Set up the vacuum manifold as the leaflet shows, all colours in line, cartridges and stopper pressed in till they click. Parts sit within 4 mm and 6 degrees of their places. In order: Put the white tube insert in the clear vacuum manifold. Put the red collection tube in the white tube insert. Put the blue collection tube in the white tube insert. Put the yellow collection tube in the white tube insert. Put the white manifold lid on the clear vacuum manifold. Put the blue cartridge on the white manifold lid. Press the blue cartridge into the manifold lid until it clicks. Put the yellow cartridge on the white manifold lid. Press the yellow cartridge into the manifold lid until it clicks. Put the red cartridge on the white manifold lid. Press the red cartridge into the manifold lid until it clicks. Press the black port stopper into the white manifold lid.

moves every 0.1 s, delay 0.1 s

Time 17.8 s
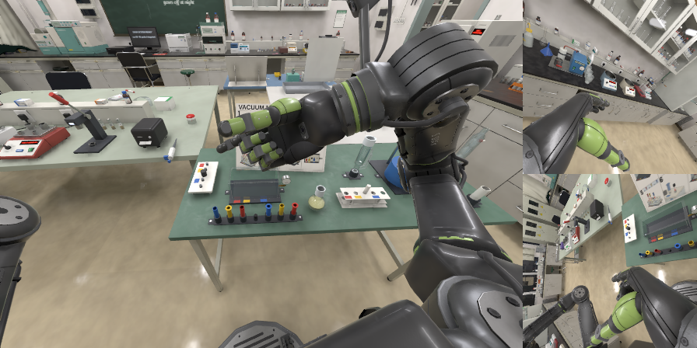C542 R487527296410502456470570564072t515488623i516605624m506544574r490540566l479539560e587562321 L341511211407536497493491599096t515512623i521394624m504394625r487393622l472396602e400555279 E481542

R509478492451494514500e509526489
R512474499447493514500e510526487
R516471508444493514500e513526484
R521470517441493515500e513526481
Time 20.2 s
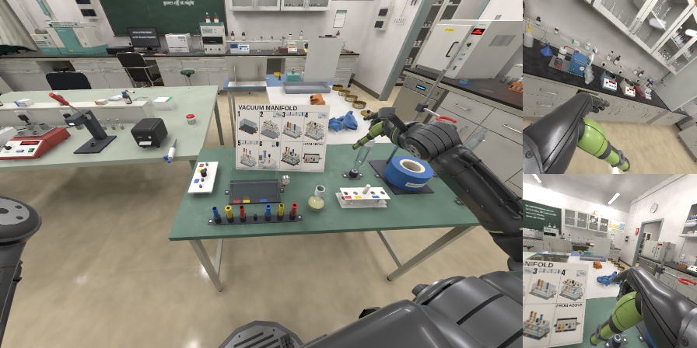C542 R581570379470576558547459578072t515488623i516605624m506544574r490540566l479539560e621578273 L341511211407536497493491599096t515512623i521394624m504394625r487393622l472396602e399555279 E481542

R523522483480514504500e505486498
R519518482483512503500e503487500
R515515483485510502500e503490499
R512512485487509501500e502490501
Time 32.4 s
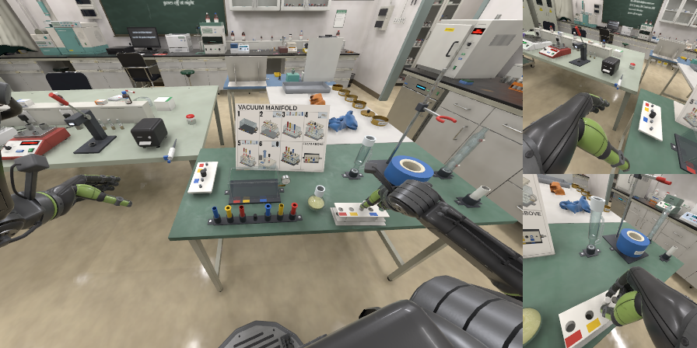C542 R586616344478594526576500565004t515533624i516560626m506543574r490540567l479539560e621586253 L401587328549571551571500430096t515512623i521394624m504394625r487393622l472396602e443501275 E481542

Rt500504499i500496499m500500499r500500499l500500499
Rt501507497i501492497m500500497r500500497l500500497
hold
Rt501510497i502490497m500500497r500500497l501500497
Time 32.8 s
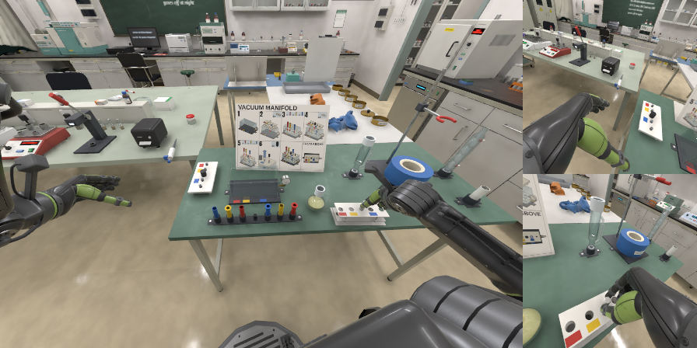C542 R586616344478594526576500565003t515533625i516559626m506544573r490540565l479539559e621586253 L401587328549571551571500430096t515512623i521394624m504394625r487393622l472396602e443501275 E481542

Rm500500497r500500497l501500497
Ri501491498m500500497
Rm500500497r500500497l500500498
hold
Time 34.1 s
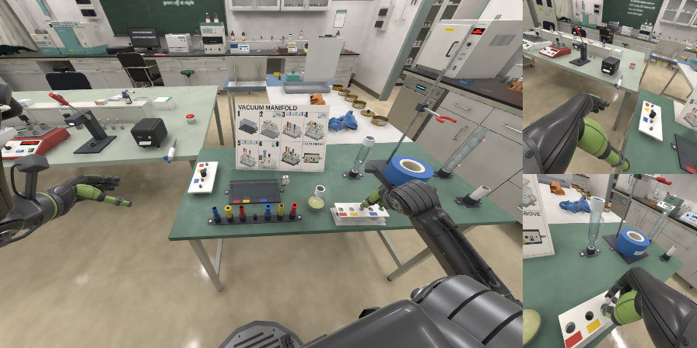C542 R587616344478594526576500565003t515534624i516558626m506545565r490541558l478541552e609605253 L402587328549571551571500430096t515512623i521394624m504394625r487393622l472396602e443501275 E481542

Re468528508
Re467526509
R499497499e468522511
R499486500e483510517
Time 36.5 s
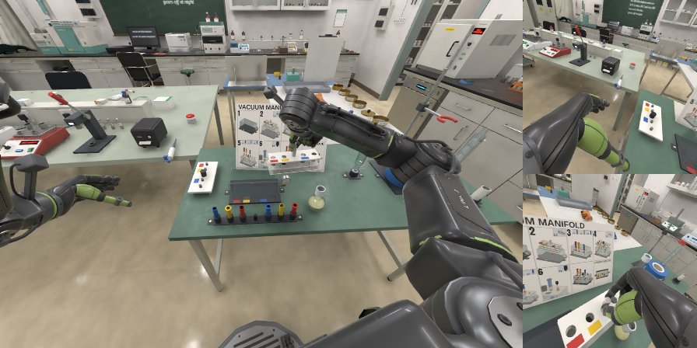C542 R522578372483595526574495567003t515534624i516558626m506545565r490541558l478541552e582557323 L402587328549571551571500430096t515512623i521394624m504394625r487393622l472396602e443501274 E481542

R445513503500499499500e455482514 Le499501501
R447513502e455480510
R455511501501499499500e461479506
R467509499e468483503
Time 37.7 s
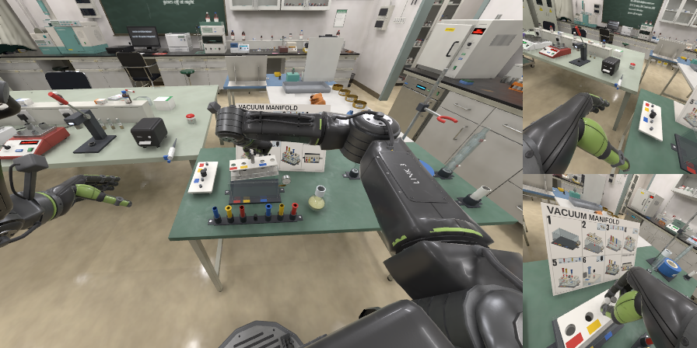C542 R489588374485595526573493569003t515534625i516558626m506545565r490542557l478541552e553545330 L402587328550571551571500430096t515512623i521394624m504394625r487393622l472396602e444501274 E481542

R501498498500502498500e493494500 L500499499
R501498498500502497500e494489499
R500498498501502498500e494490499
Re496498500
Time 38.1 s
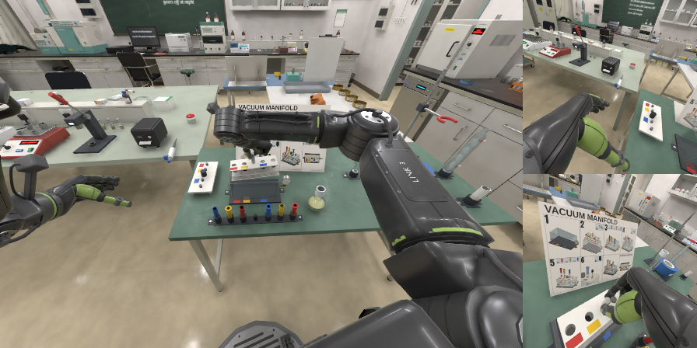C542 R490588374488596526574491567003t515534625i516558626m506545565r490542557l478541552e552543330 L402587328550571551571500430096t515512623i521394624m504394625r487393622l472396602e444501274 E481542

hold
hold
hold
hold
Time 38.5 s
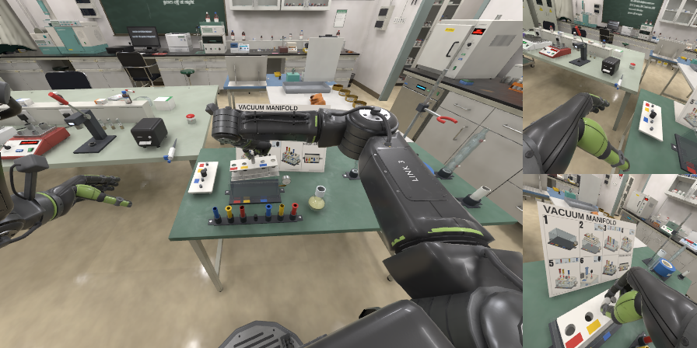C542 R490588374489596527574490566003t515534625i516558626m506545565r490542557l478541552e551543330 L402587328550571551571500430096t515512623i521394624m504394625r487393622l472396602e444501274 E481542

hold
R501498498
R502499498t502509497
hold
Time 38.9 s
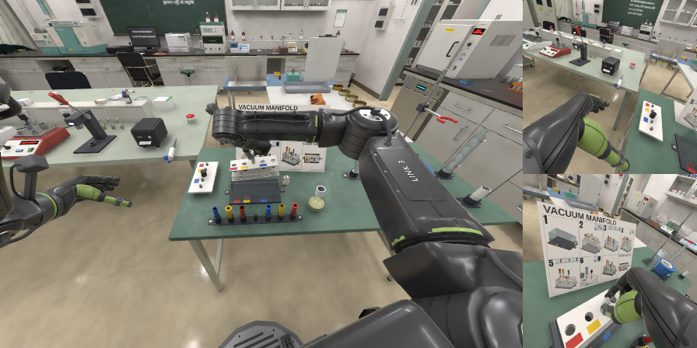C542 R490588373489596527574490566003t515534625i516558626m506545565r490542557l478541552e551543330 L402587328550571551571500430096t515512623i521394624m504394625r487393622l472396602e444501274 E481542

hold
R500498499
hold
R499499499500501499500
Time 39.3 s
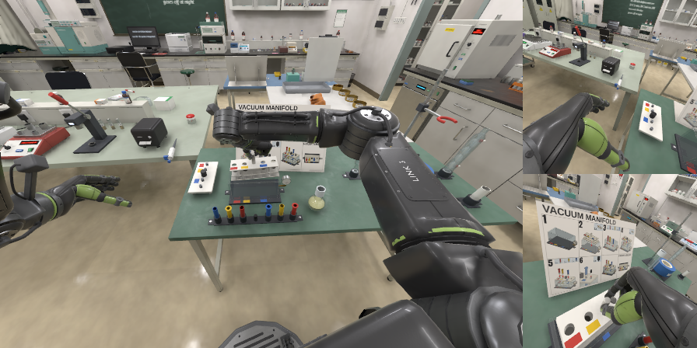C542 R490588373489596527574490566003t516534625i516558626m506545565r490542557l478541552e552543330 L402587328550571551571500430096t515512623i521394624m504394625r487393622l472396602e444501274 E481542

R499500499e495494499
R500503498501501499500e496493499
R500504498e498494499
R497505498
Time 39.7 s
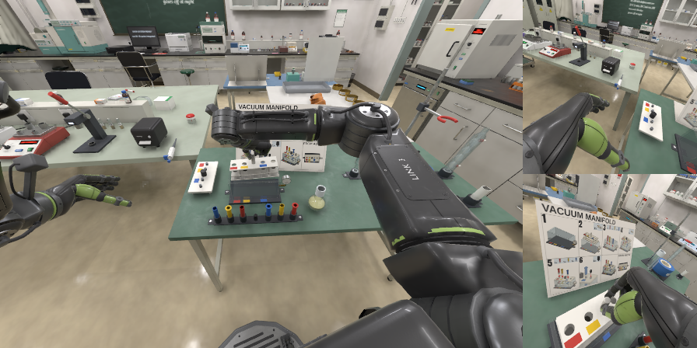C542 R490589373490596527575489565003t516534625i516558626m506545565r490542557l478541552e550541329 L402587328550571551571500430096t515512623i521394624m504394625r487393622l472396602e444501274 E481542

R495505499
R496507499500500501500
R499508499
R504511499500500503500
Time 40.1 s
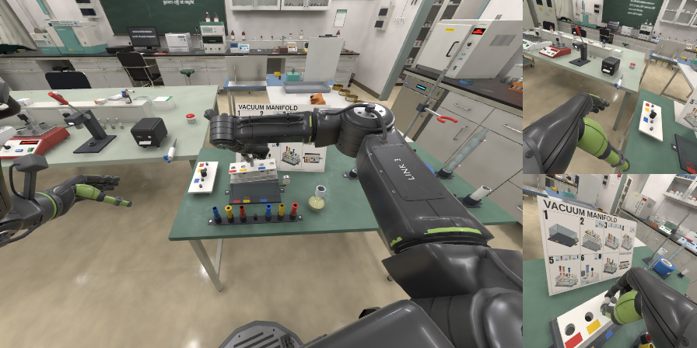C542 R488592373490596528575489565003t516534625i516558626m506545565r490542557l478541552e549541329 L402587328550571551571500430096t515512623i521394624m504394625r487393622l472396602e444501274 E481542

R507515499500500506500
R507519499500500506500
R506522499500500504500
R503524499500500503500
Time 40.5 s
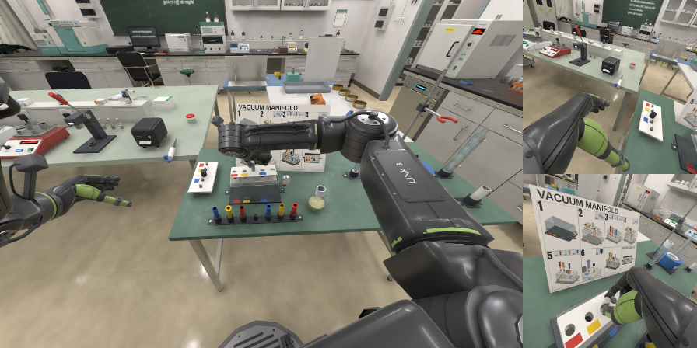C542 R490599373484595528576494565003t516534625i516558626m506545565r490542557l478541552e553546330 L402587328550571551571500430096t515512623i521394624m504394625r487393622l472396602e444501274 E481542

R502525499e499512501
R500522499
R500517499
R501512499
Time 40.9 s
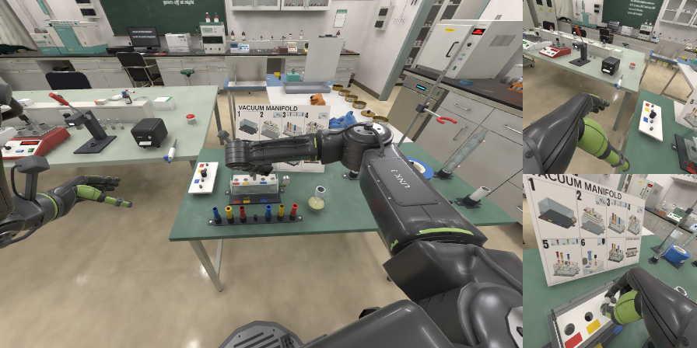C542 R491610374481594527576496565003t516534625i516558626m506545565r490542557l478541552e554552330 L402588328550571551571500430096t515512623i521394624m504394625r487393622l472396602e443502274 E481542

R501507499
R500503498
hold
R500499499
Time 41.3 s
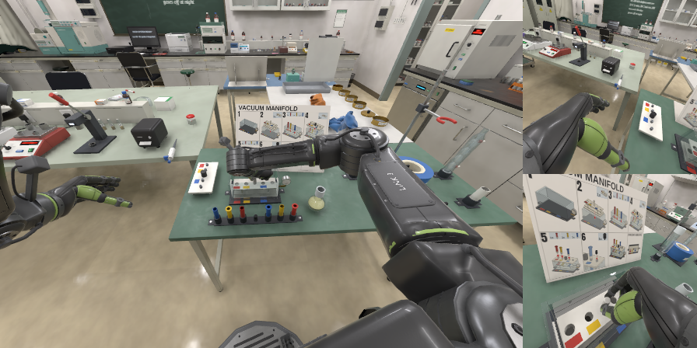C542 R491615373481594527576496565003t516534625i516558626m506545565r490542557l478541552e553554330 L402588328550571551571500430096t515512623i521394624m504394625r487393622l472396602e443502274 E481542

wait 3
Rt501506499i500494498
Rt500501500i500499500
Rt500498500i500502500
Rt500496500i500504500
Rt500493499i499509499m500500501r500499501l500500501
Rt500491499i499510499m500498504r500500502l500500503
Rt500496499i499507499m500499504r500498506
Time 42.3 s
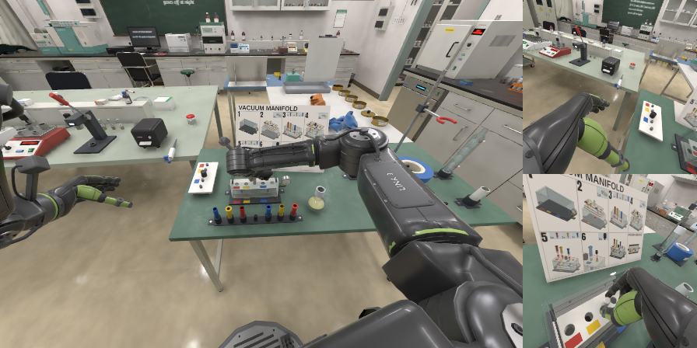C542 R491615373481594527576496565009t516529625i516562626m506545565r490542557l478541552e554554330 L402588328550571551571500430096t515512623i521394624m504394625r487393622l472396602e443502274 E481542

Ri500502500m500497505l501498505
Rt500502500i500499500m500499504r500500504
Rr500500502
Rm500500502r500500502l500500502
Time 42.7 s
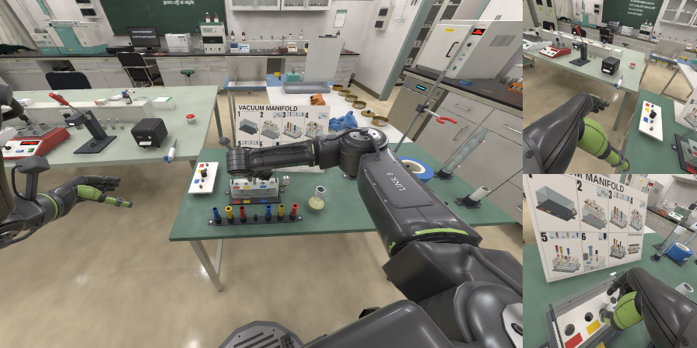C542 R491615373481594527576496565015t516525624i515568626m506542570r490540563l479539557e554554330 L402588328550571551571500430096t515512623i521394624m504394625r487393622l472396602e443502274 E481542

Rm500501502r500500502
Rr500500502
R500494499
R500482499m500501501
R500471499500499500500m500501501
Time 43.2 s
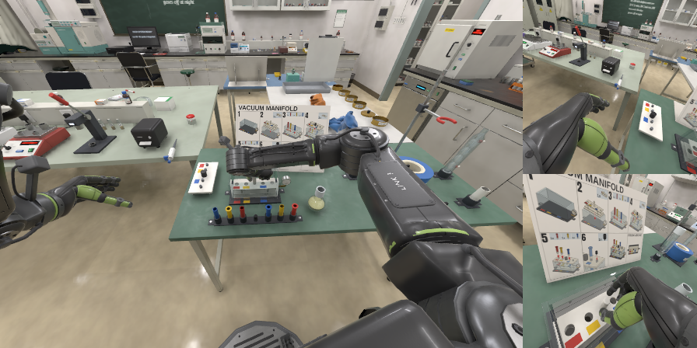C542 R491613373481594527576496565014t516526624i515568626m506543573r490540566l478539559e554554330 L402588328550571551571500430096t515512623i521394624m504394625r487393622l472396602e443502274 E481542

R500468499500497500500e505483499
R500473496500493501500t500499500i500501500e510483498
R499482491501488501500
R498490485501484502500
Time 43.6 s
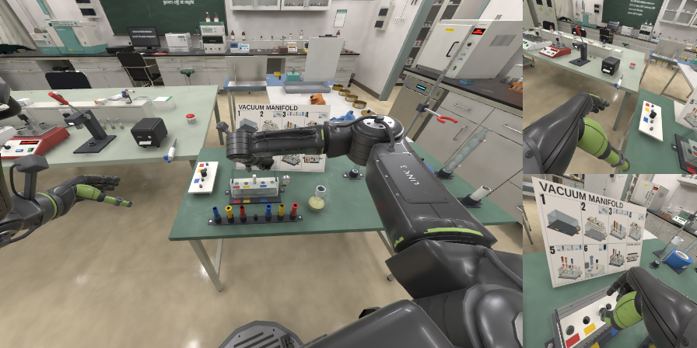C542 R491601372479594526571497570015t516526624i515568626m506544574r490540566l478539559e557547330 L402587328550571551571500430096t515512623i521394624m504394625r487393622l472396602e444501274 E481542

R495496478501482502500
R494498472501481502500
R492501468500481502500
R492503466500481502500e515499496
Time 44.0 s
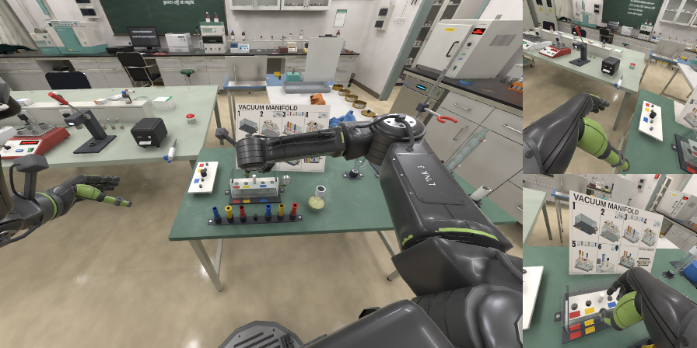C542 R488599362470593521550497587016t515525624i516569626m506544574r490540566l478539559e565546328 L402587328550571551571500430096t515512623i521394624m504394625r487393622l472396602e443501274 E481542

R491505465500482503500
R492506465500482503500
R492508468499481502500
R493510472499481502500
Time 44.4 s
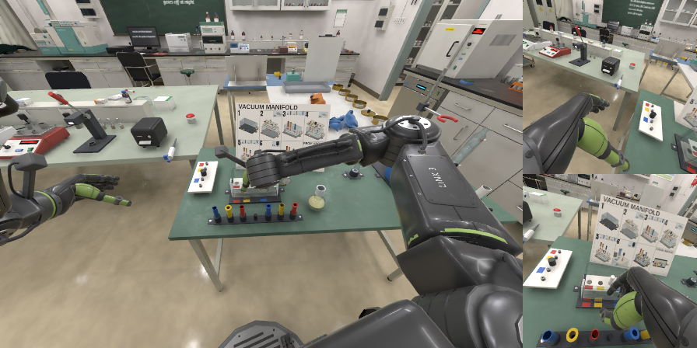C542 R484601348462592511524498597016t515525624i516569626m506544574r490540566l478539559e571546327 L402586328550571551571500430096t515512623i521394624m504394625r487393622l472396602e444501274 E481542

R495511478500482502500
R497511484500484502500
R498509491499487502500
R499506495499491501500e510500497
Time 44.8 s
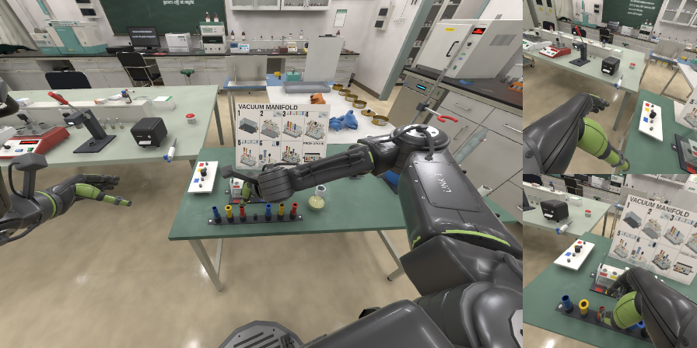C542 R482606339458591500499499600016t515525624i516569626m506544574r490540566l478539559e577550326 L402586328550571551571500430096t515512623i521394624m504394625r487393622l472396602e444501274 E481542

R500502498500496501500
hold
R500500499500500500500
hold
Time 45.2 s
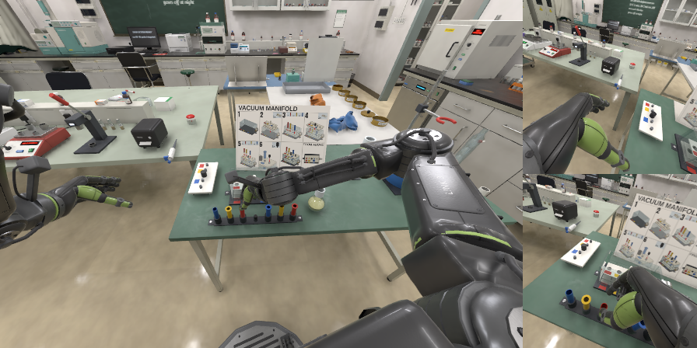C542 R482609338457590498494500600016t515525624i516569626m506544574r490540566l478539559e579552325 L402588328550571551571500430096t515512623i521394624m504394625r487393622l472396602e443502274 E481542

R500502499
R499513499
R499520500
R499520500
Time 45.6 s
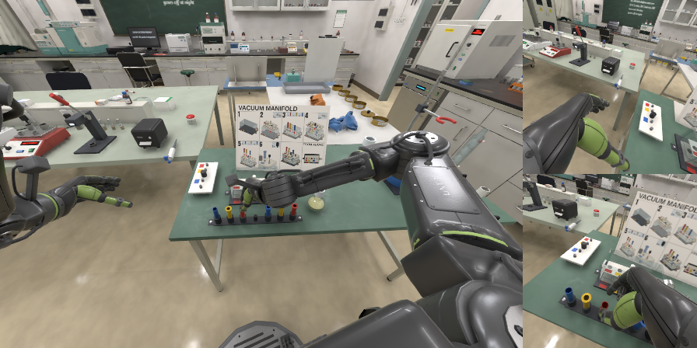C542 R482613338458591497493500600016t515525624i516569626m506544574r490540566l478539559e579553325 L402588328550571551571500430096t515512623i521394624m504394625r487393622l472396602e443502275 E481542

R500514499
R500506498
R500500499500500500500
R500499499
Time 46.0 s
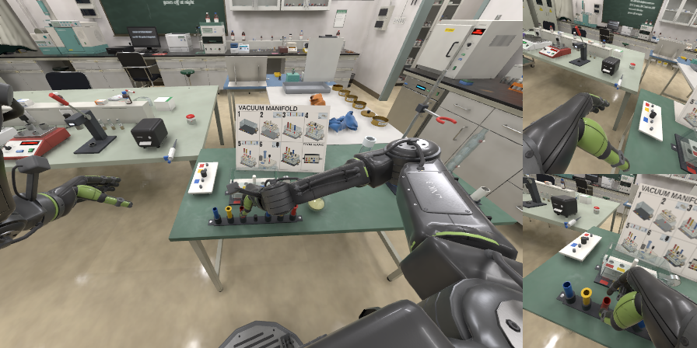C542 R482618339458590497493500600016t515525624i516569626m506544574r490540566l478539559e578557325 L402588328550571551571500430096t515512623i521394624m504394625r487393622l472396602e443502274 E481542

Rt500504500i500495500
hold
Ri500495500
Rt499503500i500494500
Rt499503500i500494500
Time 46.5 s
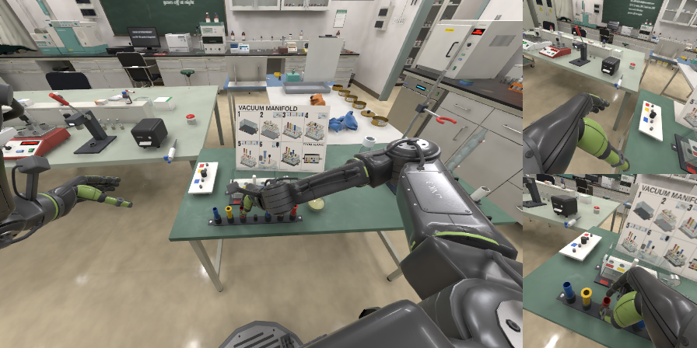C542 R482618339458590497493500600010t516529624i516564626m506544574r490540566l478539559e578557325 L402588328550571551571500430096t515512623i521394624m504394625r487393622l472396602e443502274 E481542

Ri500494500
Rt500503500i501494500
Rt501502500i501496499
Rt501505499i501494498m500500497r500500497l501500498
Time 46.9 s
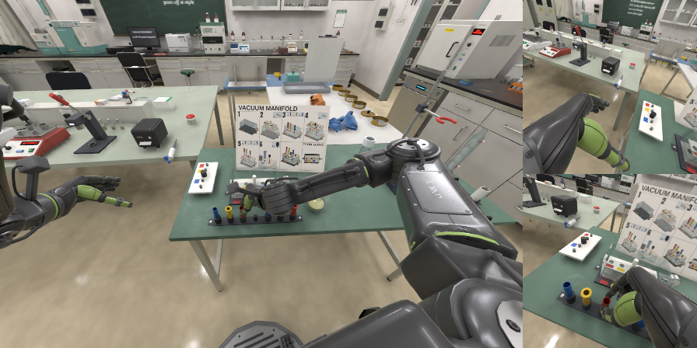C542 R482618339458590497493500600006t515530624i516559626m506544574r490540566l478539559e578557325 L402588328550571551571500430096t515512623i521394624m504394625r487393622l472396602e443502274 E481542

Rt501506498
Rt501509498i501493498m500500497r500500497l501500497
Rt500508498m500500497r500500497
Rm500500497l500500498
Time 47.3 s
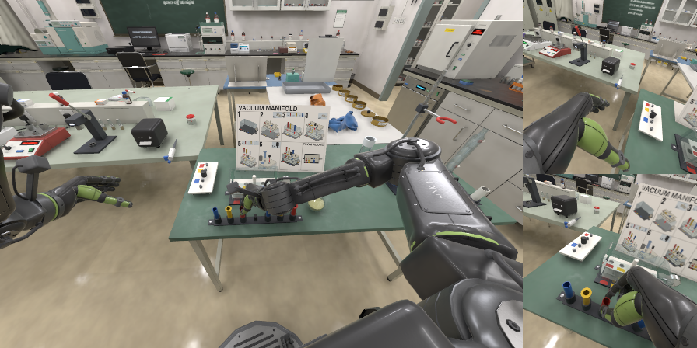C542 R482618339458591497493500600005t515531624i516558626m506544571r490540563l479539557e578557325 L402588328550571551571500430096t515512623i521394624m504394625r487393622l472396602e443502274 E481542

hold
Rm500500497r500501498l500501498
R500494499
R500482499
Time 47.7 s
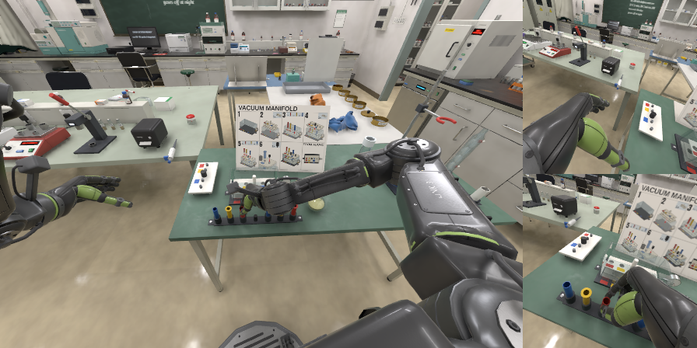C542 R482618339458591497493500600005t515531624i516558626m507544568r490540561l478540555e578557325 L402588328550571551571500430096t515512623i521394624m504394625r487393622l472396602e443502274 E481542

R499470501e502481500 Le500500499
R498461504e502476499
R497458511e501474498
R494460523
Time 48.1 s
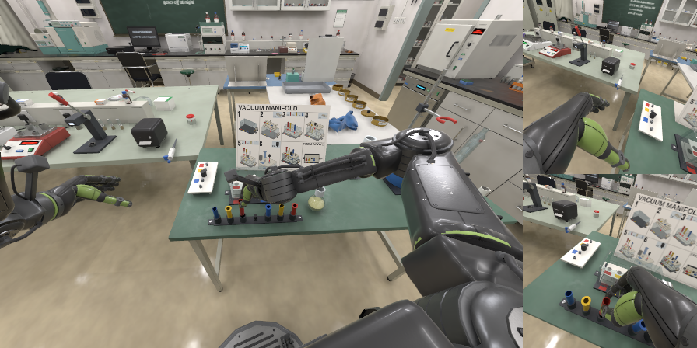C542 R482606340457590497493500600005t515531624i516558626m507544567r490541560l478541554e579550325 L402587328550571551571500430096t515512623i521394624m504394625r487393622l472396602e443501274 E481542

R491466535
R489474542
R488480545
R488487546e482495506
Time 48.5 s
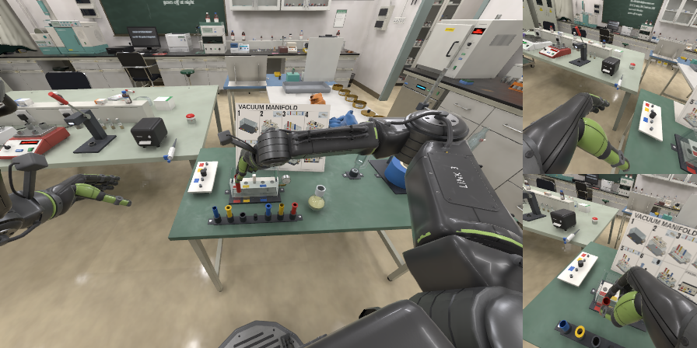C542 R478592353458591497493500600005t515531624i516558626m507544567r490541560l478541554e577542325 L402586328549571551571500430096t515512623i521394624m504394625r487393622l472396602e443501274 E481542

R490494542e482498506
R493501532e485502505
R495510519e489506504
R498519508
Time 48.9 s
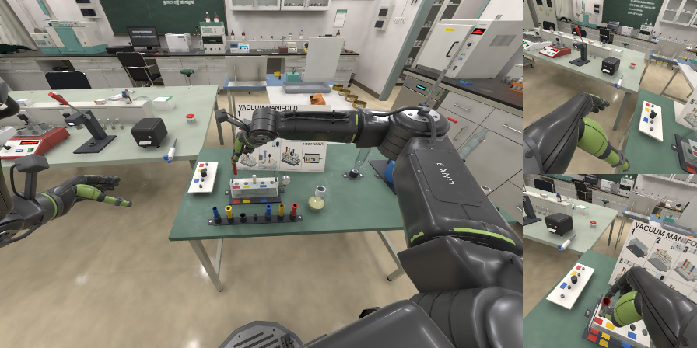C542 R474590371458591497493501600005t515531624i516558626m507544567r490541560l478541554e570542327 L402587328550571551571500430096t515512623i521394624m504394625r487393622l472396602e443501274 E481542

R500525501
R501527499
R500521498
R500510498
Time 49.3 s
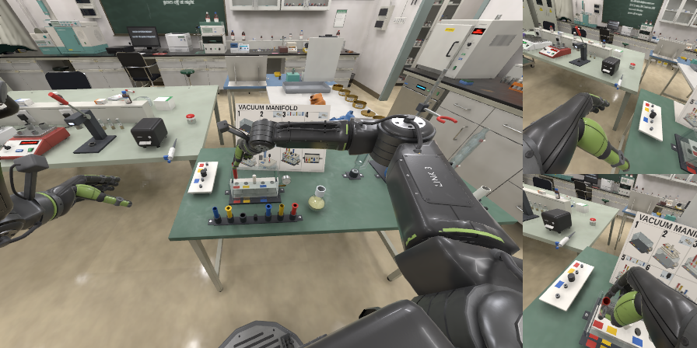C542 R473599373458591497493500600005t515531624i516558626m507544567r490541560l478541554e569547328 L402587328550571551571500430096t515512623i521394624m504394625r487393622l472396602e443501274 E481542

hold
hold
R500509499
R501520500500500501500
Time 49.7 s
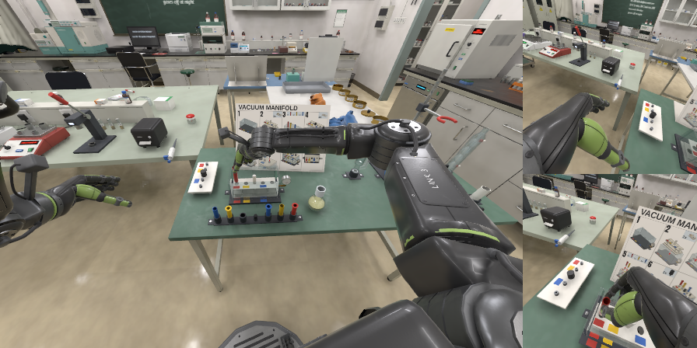C542 R473602373458591497493500600005t515531624i516558626m507544567r490541560l478541554e569548328 L402587328550571551571500430096t515512623i521394624m504394625r487393622l472396602e443501274 E481542

R501525499e498512501
R501523499
R499518499
R500512499
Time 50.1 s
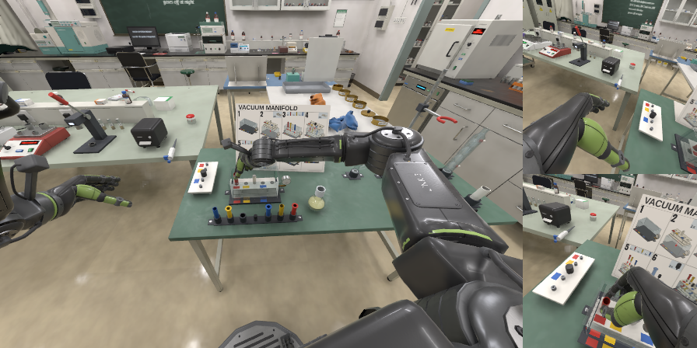C542 R473612373457590497493500600005t515531624i516558626m507544567r490541560l478541554e568553328 L402587328549571551571500430096t515512623i521394624m504394625r487393622l472396602e443501274 E481542

R500505499
hold
hold
Rt501505499i501495498r500501499
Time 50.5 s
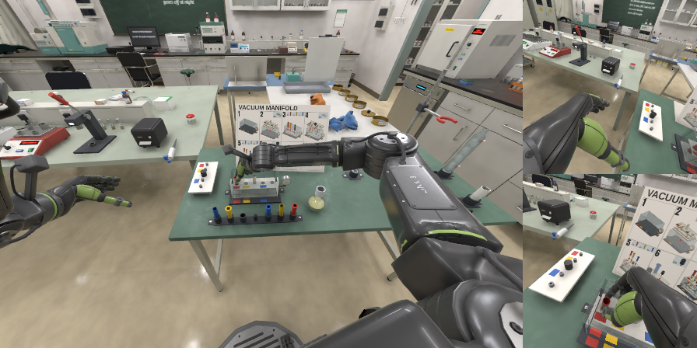C542 R473616373457590497493500600005t515531624i516558626m507544567r490541560l478541554e568555328 L402587328550571551571500430096t515512623i521394624m504394625r487393622l472396602e443501274 E481542

Rt500502500i500498500r500500499
Rt500499500i500501500r500499500
Rt500497500i500503500r500500501
Rt500495500i500505500
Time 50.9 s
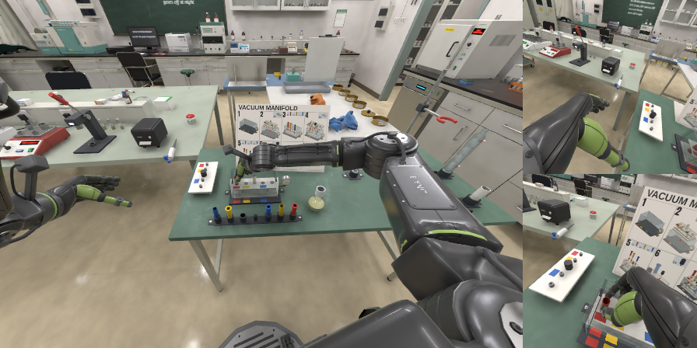C542 R473615373457590497493500600006t515530625i516559626m507544567r490541560l478541554e568555328 L402587328550571551571500430096t515512623i521394624m504394625r487393622l472396602e443501274 E481542

Rt500494500i499509499m500499503r500500502l500500502
Rt500498500i499506500m500498504l500500503
Rt500501500m500498504r500500502
Ri499500500m500499503r500500502
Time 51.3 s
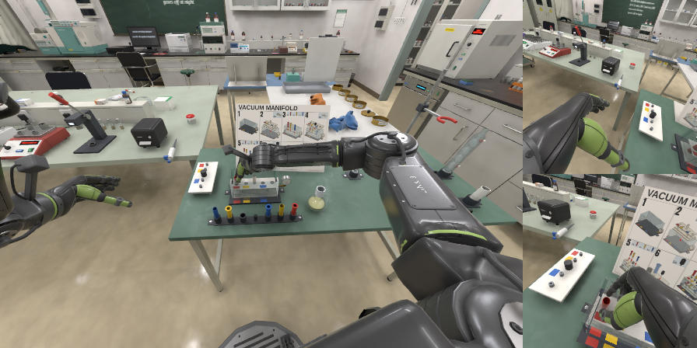C542 R473616373457590497493500600014t515525625i515566626m507542570r490541562l478540556e568555328 L402587328550571551571500430096t515512623i521394624m504394625r487393622l472396602e443501274 E481542

R500499499t500502500m500500502r500500502l500500502
Rr500500502
Rm500501502r500500502
Rr500500502l500499501
R500497499
R500486499
R500474499m499501501l501499501
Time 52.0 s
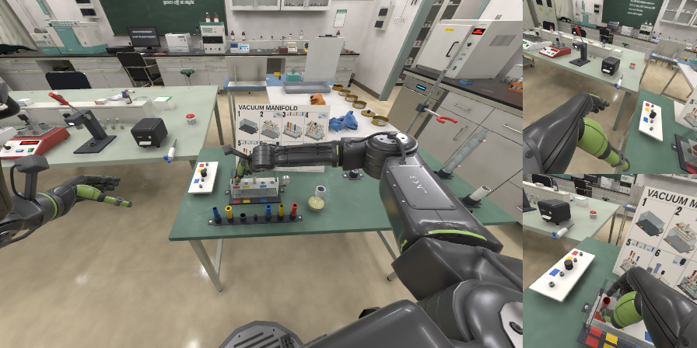C542 R473615373457590497493500600012t515528625i515566626m507542573r490541565l478540559e568555328 L402587328550571551571500430096t515512623i521394624m504394625r487393622l472396602e443501274 E481542

R499470496500501498500
R497475490500502497500t500498500i500502500e494483501
R489482475500504496500e489485502
R484489461500505495500t500498500i500502500e481487503
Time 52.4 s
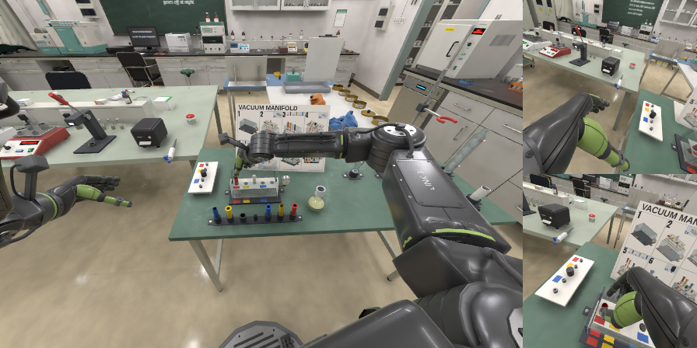C542 R473605372459591498495500600012t515528625i515566626m506543574r490541566l479539560e568549328 L402587328550571551571500430096t515512623i521394624m504394625r487393622l472396602e443501274 E481542

R480494452500505494500
R479499449500505494500
R479503449500505494500
R480508452500505494500
